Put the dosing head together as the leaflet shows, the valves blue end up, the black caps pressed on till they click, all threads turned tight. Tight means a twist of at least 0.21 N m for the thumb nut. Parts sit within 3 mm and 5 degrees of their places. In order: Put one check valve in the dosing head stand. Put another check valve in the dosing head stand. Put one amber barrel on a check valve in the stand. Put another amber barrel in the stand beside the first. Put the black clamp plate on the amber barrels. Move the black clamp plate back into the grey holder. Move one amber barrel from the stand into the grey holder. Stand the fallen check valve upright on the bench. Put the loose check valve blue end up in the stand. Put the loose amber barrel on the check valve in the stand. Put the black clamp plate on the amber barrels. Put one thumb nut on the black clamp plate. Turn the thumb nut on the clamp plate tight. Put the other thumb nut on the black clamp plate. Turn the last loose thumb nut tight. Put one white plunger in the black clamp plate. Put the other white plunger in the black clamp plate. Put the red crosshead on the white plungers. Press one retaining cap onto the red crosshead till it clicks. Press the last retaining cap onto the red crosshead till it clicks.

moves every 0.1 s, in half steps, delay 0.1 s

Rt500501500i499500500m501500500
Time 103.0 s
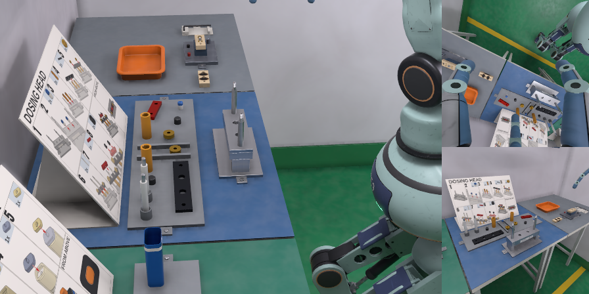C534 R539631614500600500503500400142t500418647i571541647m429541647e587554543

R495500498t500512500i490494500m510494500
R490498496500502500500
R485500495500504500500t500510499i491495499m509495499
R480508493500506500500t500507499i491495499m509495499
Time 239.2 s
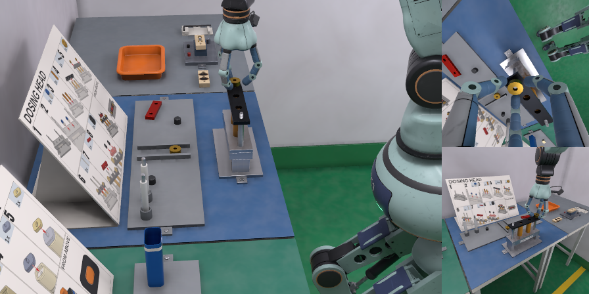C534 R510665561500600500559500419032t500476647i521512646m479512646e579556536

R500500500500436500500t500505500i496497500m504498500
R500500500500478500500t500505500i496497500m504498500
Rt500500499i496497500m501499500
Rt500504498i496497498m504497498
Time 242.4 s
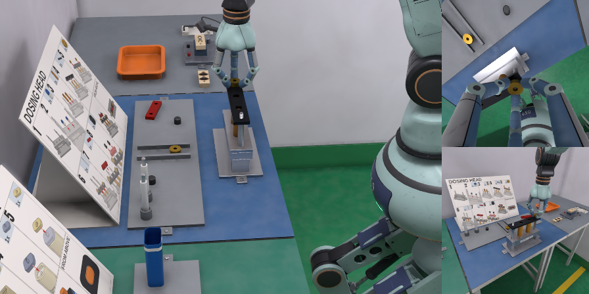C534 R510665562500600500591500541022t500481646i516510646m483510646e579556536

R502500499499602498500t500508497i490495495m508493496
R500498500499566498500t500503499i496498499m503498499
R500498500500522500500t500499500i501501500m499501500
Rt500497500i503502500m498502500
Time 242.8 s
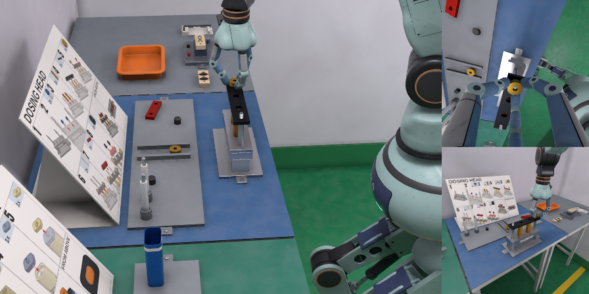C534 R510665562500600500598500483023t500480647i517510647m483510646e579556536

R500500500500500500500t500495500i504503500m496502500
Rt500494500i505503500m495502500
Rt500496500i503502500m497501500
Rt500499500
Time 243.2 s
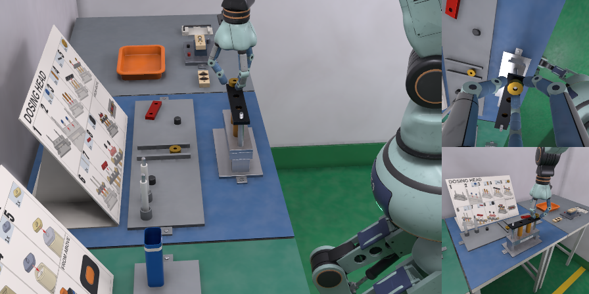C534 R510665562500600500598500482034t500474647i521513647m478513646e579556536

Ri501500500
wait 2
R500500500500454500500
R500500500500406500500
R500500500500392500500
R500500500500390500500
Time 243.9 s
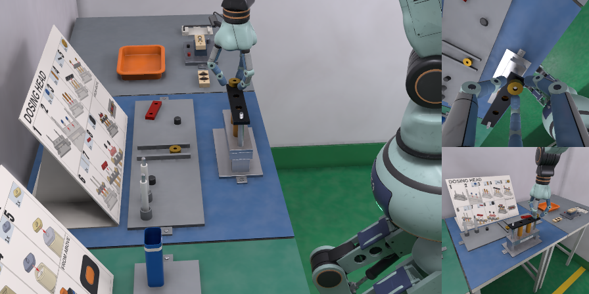C534 R510665562500600500599500517035t500474647i523513647m478513646e579556536

R500500500500392500500
R500500500501390502500
R500500500501388502500
R500500500500388500500
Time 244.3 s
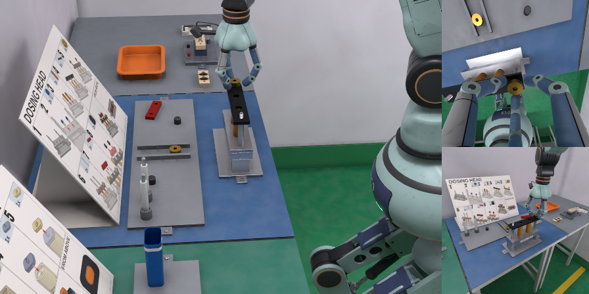C534 R510665562500600500553500585035t500474647i523513647m478513646e579556536

R500500500500390500500
R500500500500388500500
R500500500500390500500
R500500500500390500500
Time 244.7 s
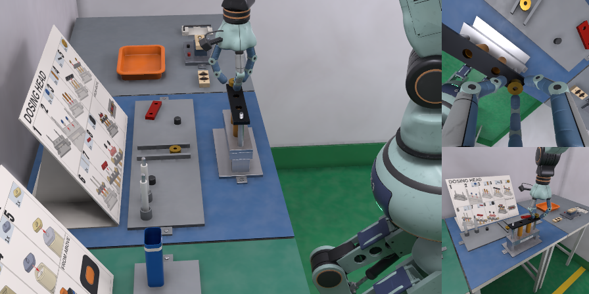C534 R510665561500600500472500596035t500474647i523513647m478513646e579556536

R500500500500392500500
R500500500502390499500
R500500500502388499500
R500500500500390500500
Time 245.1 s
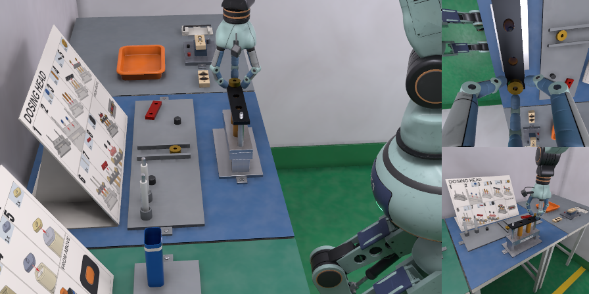C534 R510665562500600500410500543035t500474647i523513647m478513646e579556536

R500500500500392500500
R500500500500388500500
R500500500500388500500
R500502500500390500500
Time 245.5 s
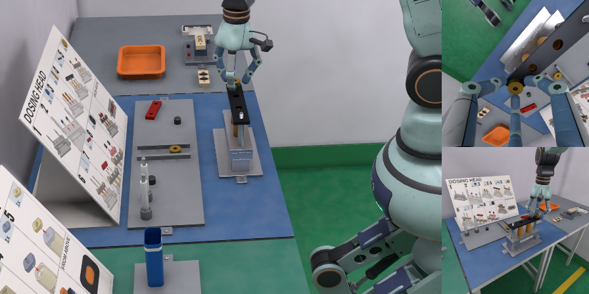C534 R510665561500600500408500460035t500474647i523513647m478513646e579556536

R500502500500390500500
R500500500500390500500
R500498500501390502500
R500500500501390502500
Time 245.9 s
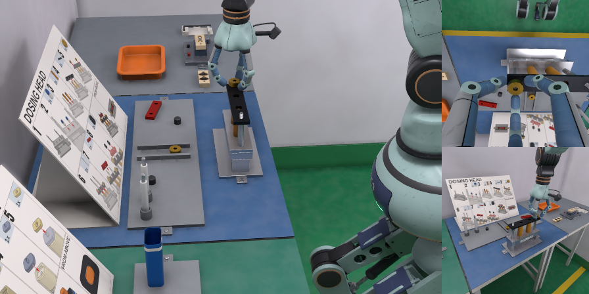C534 R510665562500600500468500405035t500474647i523513647m478513646e579556536

R500500500502390499500
R500500500502390499500t500506500i496498500m503498501
R500500500500390500500
R500500500500396500500t500506500i496498500m504498500
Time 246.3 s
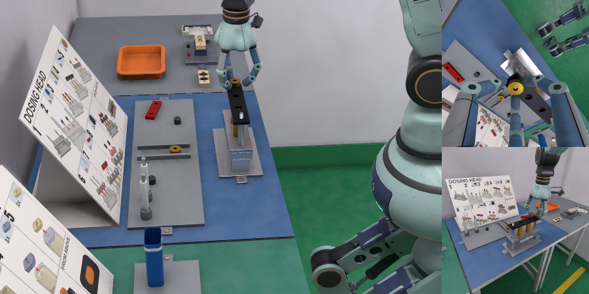C534 R510665562500600500549500413034t500476647i522513647m478512646e579556536

R500500500500436500500t500506500i496497500m505497500
Rt500501500i496497500m505497500
Rt500502499i499499499m502499499
Rt500507497i494497497m507497496
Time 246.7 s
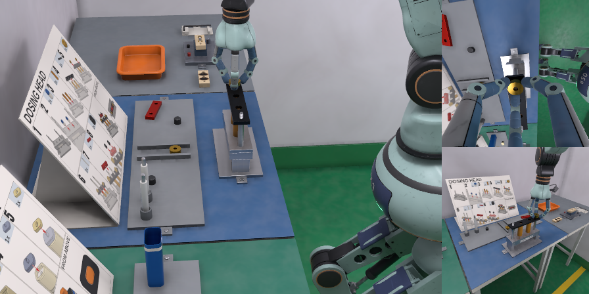C534 R509665562500600500585500447025t500481648i518510647m482510648e579556536

R500502500500508500500t500512495i489494494m511494494
R500500500500546500500t500513494i486492493m514492493
R502500499500588500500m514492493
R502500499500608500500m513491493
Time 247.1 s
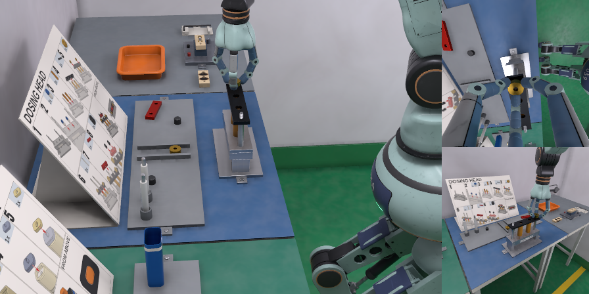C534 R509665562500600500576500435022t500482647i517509646m483510646e579556536

R502500499500610500500
R502500499500612500500i487494494
R500500500500612500500
R500500500498610501500
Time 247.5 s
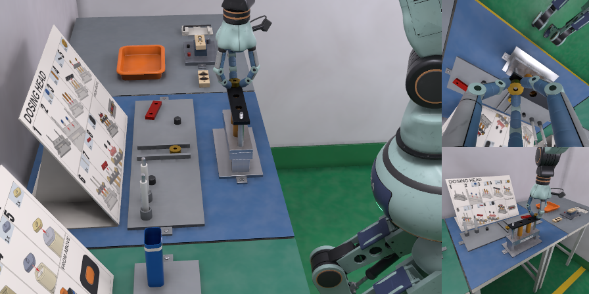C534 R510665562500600500503500400022t500482647i517509646m483510646e579556536

R500500500498610501500
R500500500500610500500
R499500498499612498500
R499500498500610500500i486494493m512490493
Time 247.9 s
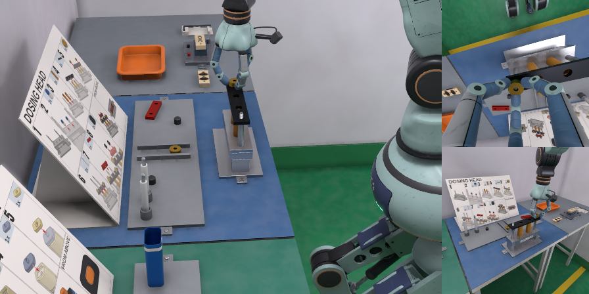C534 R510666562500600500428500431022t500482647i517509646m484511646e579556536

R500500500500612500500
R500500500498612501500
R498500501498612501500
R498500501500610500500
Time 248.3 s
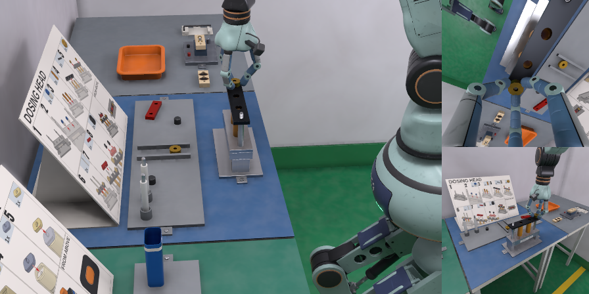C534 R510666561500600500400500508022t500482647i517510646m483510646e579556536

R498500501500610500500
R498500501500612500500
R501500502500610500500
R501500502500612500500
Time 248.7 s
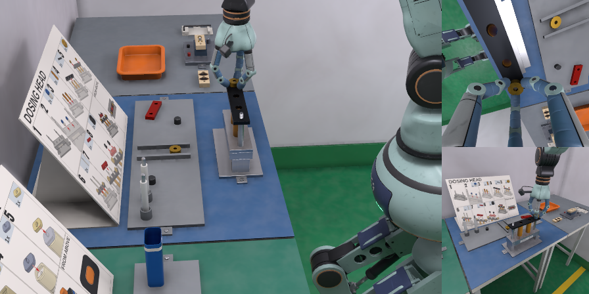C534 R510666561500600500439500579022t500482647i517509646m483510646e579556536

R501500502498610501500
R501500502500610500500
R501500502500610500500
R501500502500610500500
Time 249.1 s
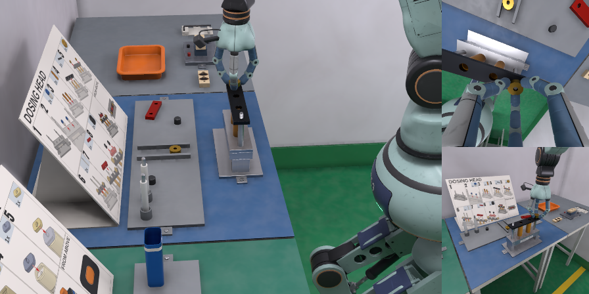C534 R510666561500600500520500598022t500482647i517509646m483510646e579556536

R501500502500610500500
R501500502500610500500
R503500501500612500500
R502500499500608500500
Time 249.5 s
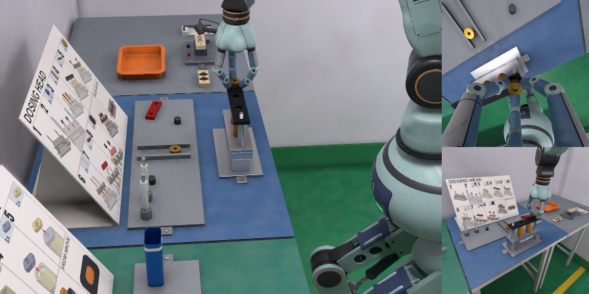C534 R509666561500600500587500550022t500481647i517509646m483509646e579556536

R500500500500602500500t500509496i490496496m509493495
R500498500500566500500t500503499i497498499m503497499
Rt500499500i501500500m499500500
Rt500497500i503501500m497501500
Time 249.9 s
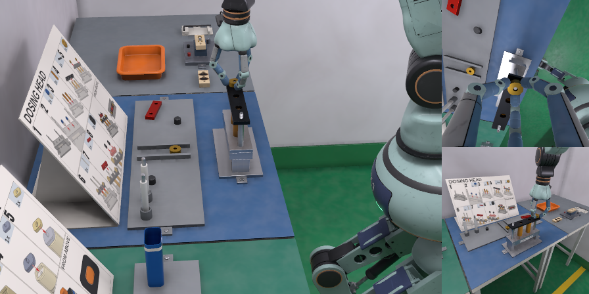C534 R509666562500600500599500484023t500481647i517510646m483510646e579556536

Rt500495500i504503500m496502500
Rt500493500i505504500m495503500
Rt500496500i503502500m497502500
Ri501501500
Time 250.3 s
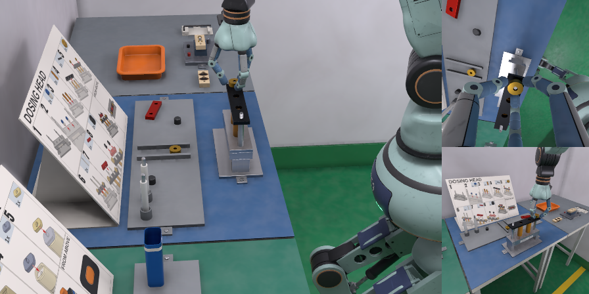C534 R510666561500600500599500483033t500475647i521512646m479512647e579556536

hold
hold
R500500500500454500500
R502500499500408500500
R503500501500392500500
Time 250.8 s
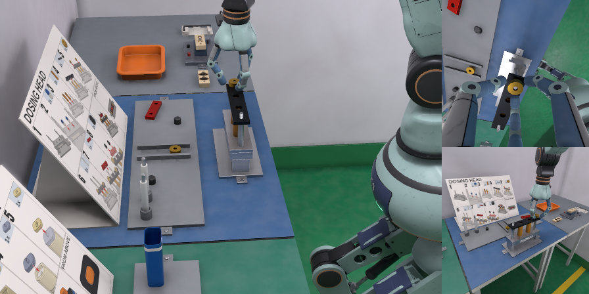C534 R509665561500600500600500497036t500474647i522513646m477513647e579556536

R501500502500390500500
R500500500500392500500
R500500500500392500500
R500500500500390500500
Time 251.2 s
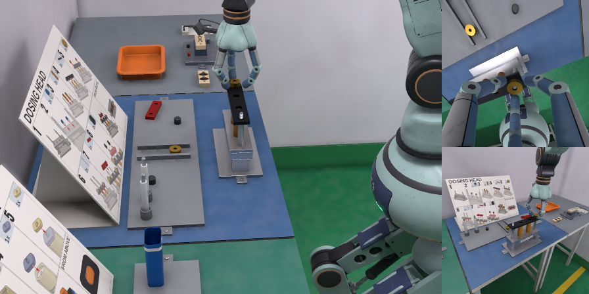C534 R510666562500600500570500571036t500474647i522513646m477513647e579556536

R500500500500390500500
R500502500500390500500
R500500500500392500500
R500500500500390500500
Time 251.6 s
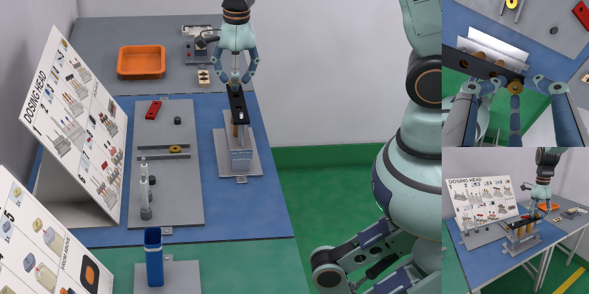C534 R510666562500600500494500600036t500474647i522513646m477513647e579556536

R500500500500388500500
R500500500500390500500
R500500500500390500500
R500500500500392500500
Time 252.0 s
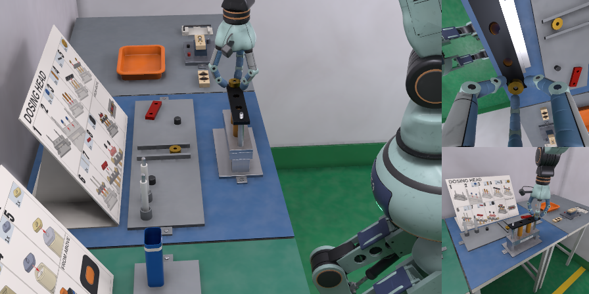C534 R510666562500600500421500562036t500474647i522513646m477513647e579556536

R500500500500390500500
R500500500500388500500
R500500500500390500500
R500500500500390500500
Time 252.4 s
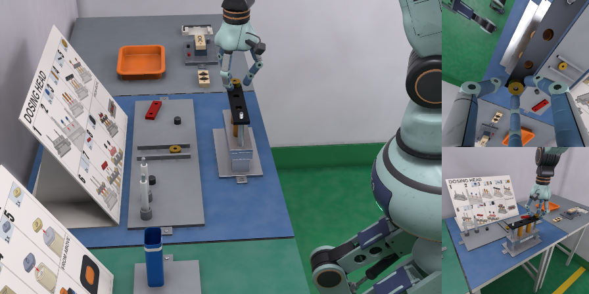C534 R510666562500600500401500484036t500474647i522513646m477513647e579556536

R500500500500400500500t500506499i496498500m505498500
R500500500500438500500
Rt500506500i496498500
Rt500504500i496498500m505497500
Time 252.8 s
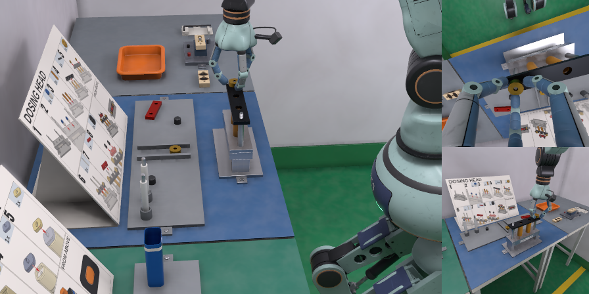C534 R510666562501600500434500425029t500478646i520512646m480511647e579556536

R500500500500500500500t500504500i496498500
Rt500501500i499499500m501499500
Rt500507497i492495496m509495495
Rt500513493i484490491m517490490
Rt500518491i479488487m522487486
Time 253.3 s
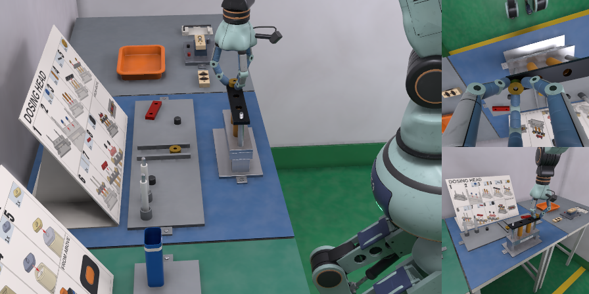C534 R510666562501600500435500424023t500481647i517510646m483510647e579556536

Rt500517492m521488487
Rt500511495i486492493m515492492
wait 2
R500500500500544500500
R500500500500586500500
R500500500500600500500t500512494i485492491m515490491
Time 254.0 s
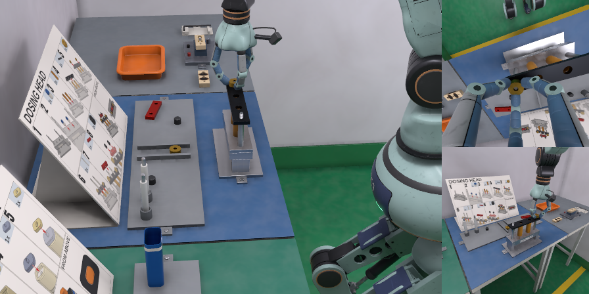C534 R510666562501600500425500434022t500482646i517509646m484510646e579556536

R500500500500604500500t500513494i482491490m517489490
R500500500500604500500t500515492i480490488m519487488
R500500500500602500500t500516492i479489488
R500500500500602500500
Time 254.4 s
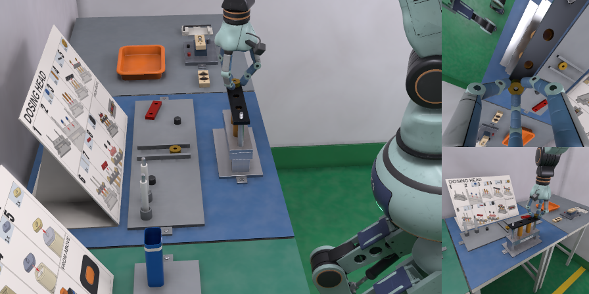C534 R510666562500600500400500504021t500482646i517509646m484510646e579556536

R500500500500602500500m519487488
R498500501500604500500
R498500501500604500500
R501500502500602500500
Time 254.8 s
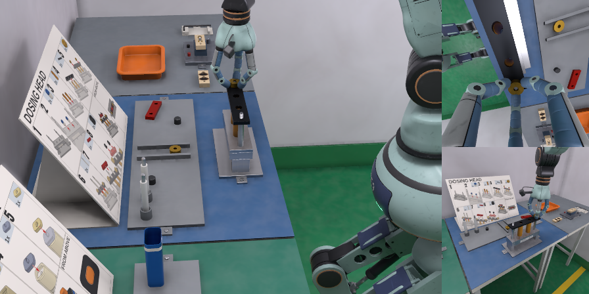C534 R510666561501600500432500574021t500482646i517509646m484510646e579556536

R501500502500600500500
R501500502500588500500
R501500502500576500500i478491488m518487488
R501500502500560500500
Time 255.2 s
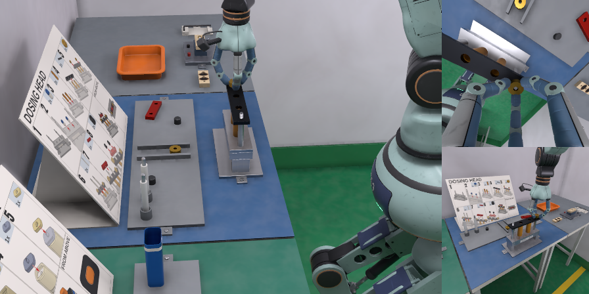C534 R510666561500600500499500600021t500482646i518508646m485510646e579556536

R501500502500544500500
R501498502500530500500
R501498502500522500500i478492488m517485489
R501500502500512500500
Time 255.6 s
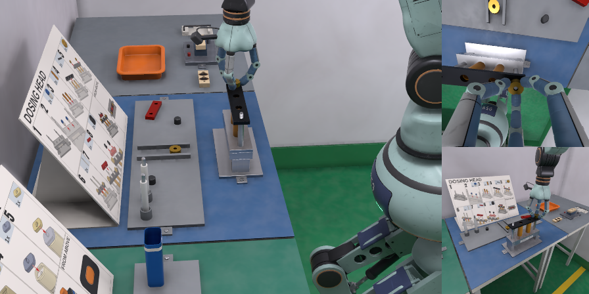C534 R510666561500600500534500594021t500482646i518508646m485511646e579556536

hold
Ri477493488
hold
R501500502500502500500t500520490i473492485m520482486
R501500502500512500500t500526485i466487477m527478478
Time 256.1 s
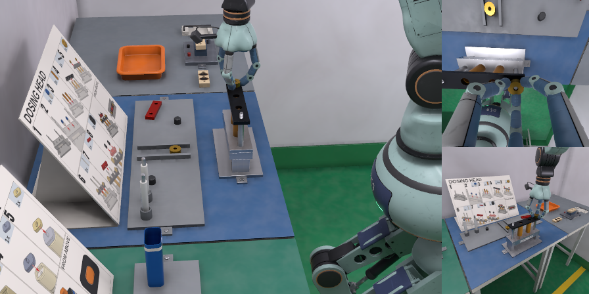C534 R510666561500600499539500592021t500482646i518508646m485510646e579556536

R501498502502524499500t501527484i465487476m528478477
R501498502502528499500m528478477
R501500502500528500500m527477477
R501500502500528500500
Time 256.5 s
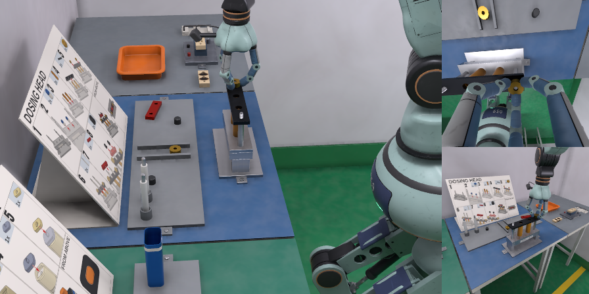C534 R510666561500600500552500585020t500482646i517508646m485510646e579556536

R501498502500530500500
R501498502500530500500
R501500502500528500500t501527483i464489475
R501500502500522500500
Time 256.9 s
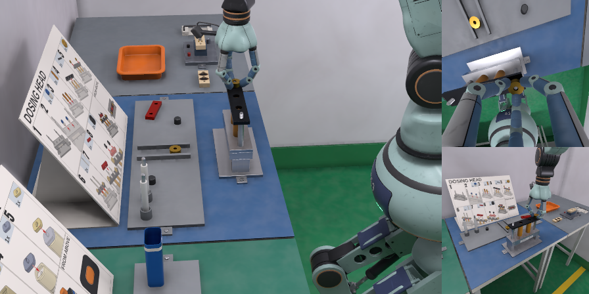C534 R510666561500600500569500573020t500482646i518507646m486511645e579556536

R501498502500516500500t501527484i463490475m525474477
R502498504500510500500
hold
Rt501526484i462491475m524473477
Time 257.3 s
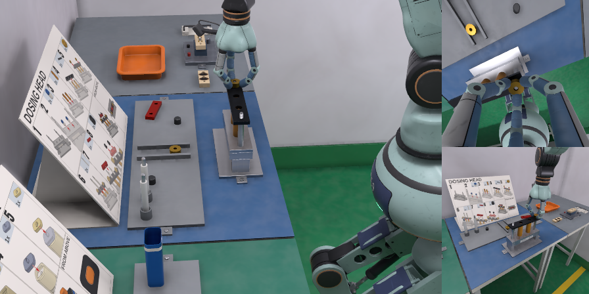C534 R510666561500600500577500564020t500482646i518507646m487512645e579556536

hold
Rt501521489i470490482m522480483
Rt500507497i489497496m507492496
Rt500499500i501501500m499501500
Rt500497500i502502500m497502500
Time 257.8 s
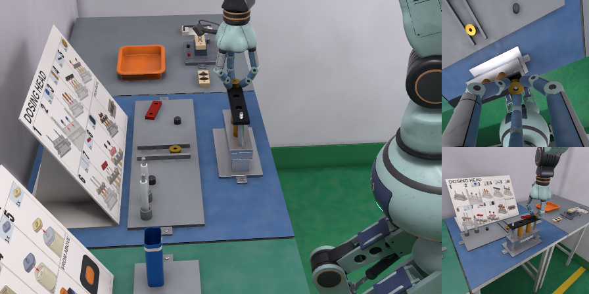C534 R510666561500600500577500564021t500482646i519506646m486512646e579556536

Rt500496500i504504500m496502500
Rt500495499i504505500m494501500
Rt500496500i502504501
Rm496500500
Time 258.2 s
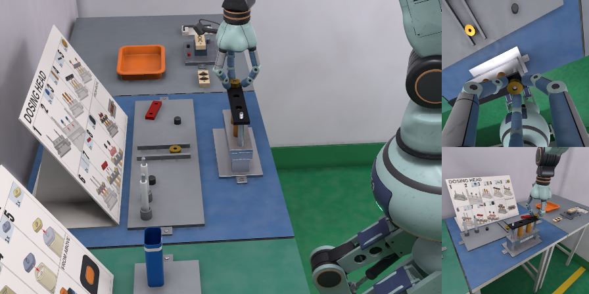C534 R510666562500600500577500563031t500476646i522509646m482514646e579556536

Ri499502500
Ri499501500m498499501
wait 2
R499480498500494500500t500496500i504502500m497502500
R497458499500482500500
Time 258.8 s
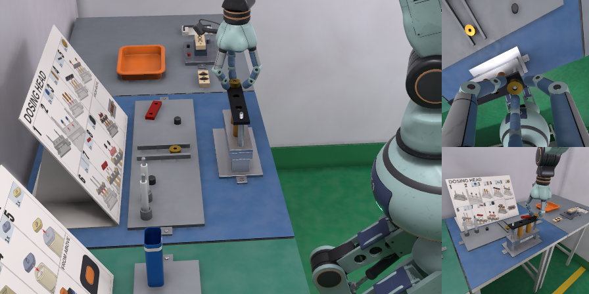C534 R510666562500600500577500563036t500474647i522513647m477513647e579556536

R491454493500462500500i503502500
R482464488500444500500
R471484482502436499500
R465500478500434500500
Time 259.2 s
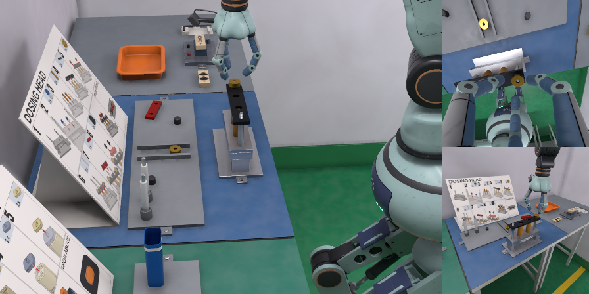C534 R508657560500600500557500582044t500470647i526515647m474515647e581555535

R462512475500432500500
R464520476500434500500
R466524475500434500500
R467524477500434500500
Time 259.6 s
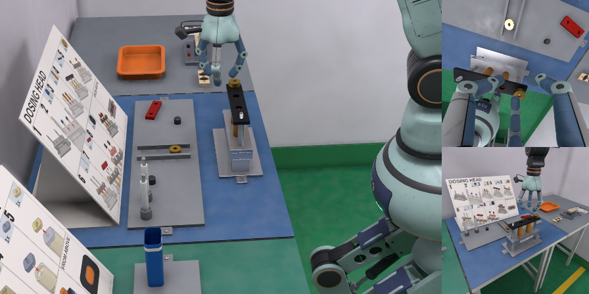C534 R500659555501600500509500600044t500470647i526515647m474515647e575558535

R468526479498434501500
R470530480498434501500
R470532480500432500500
R470532480500434500500
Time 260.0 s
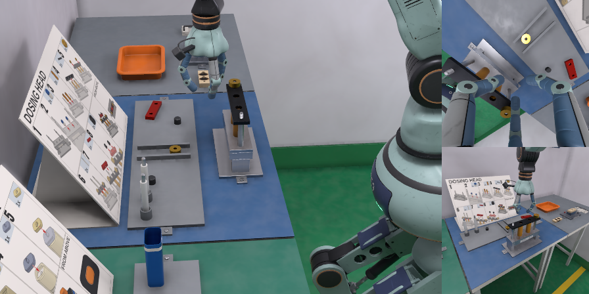C534 R493665550501600500460500592044t500470647i526515647m474515647e568561535

R470532480498436501500
R473532481498434501500
R473534481501432502500
R473534481501432502500
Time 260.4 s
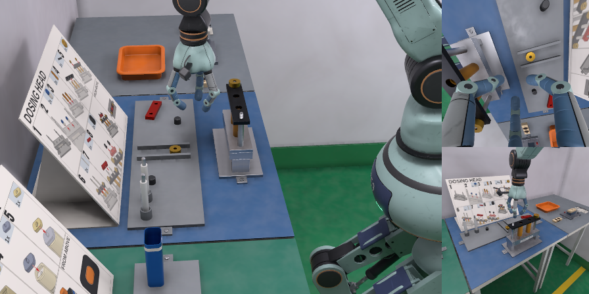C534 R486672545501600500420501560044t500470647i526515647m474515647e561566534

R474536483498434501500
R476538484498434501500
R476538484500432500500
R478538483500434500500
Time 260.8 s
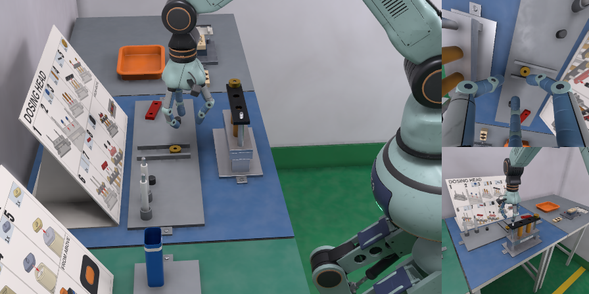C534 R481680541501600500401501513044t500470647i526515647m474515647e554571534

R479540485500434500500
R482540488501436502500
R488536492499444503500
R494530496498454501500
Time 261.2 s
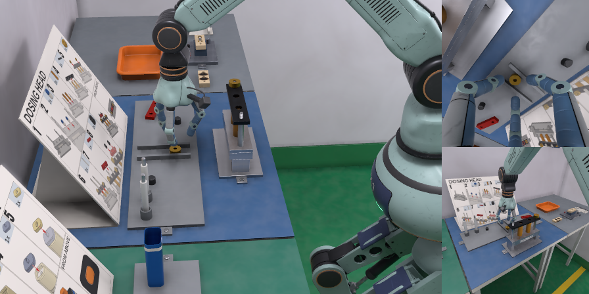C534 R476689538501600500407501464044t500470647i526515647m474515647e547577533

R497518499500472500500
hold
R500500500
hold
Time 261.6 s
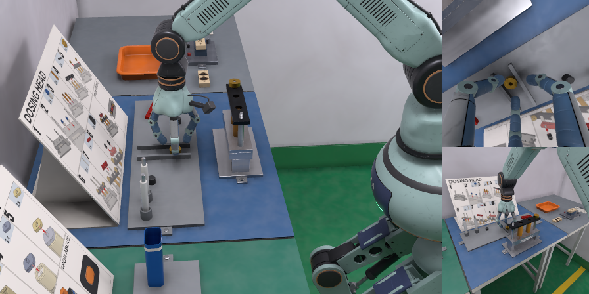C534 R475693538501600500418501443044t500470647i526515647m474515647e545579533

R500502500
R500510500
R499518498498502501500
R499522498
